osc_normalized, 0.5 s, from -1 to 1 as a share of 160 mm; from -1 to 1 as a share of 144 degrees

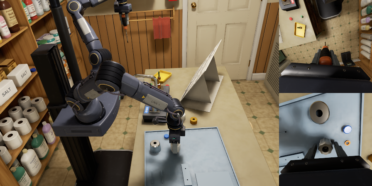R 503 -300 35, 0 0 -100, 6 100 0, 58. L 189 490 381, 0 -1 -100, -94 34 -1, 29. Base. Camera 488 -1055 867, -13 81 -57, 99 10 -10

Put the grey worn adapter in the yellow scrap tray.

[-0.065, 0.149, 0.384, 0.000, 0.000, 0.000, -0.06, 0.000, 0.000, 0.000, 0.000, 0.000, 0.000, 1.00, 0.000, 0.000, 0.000]
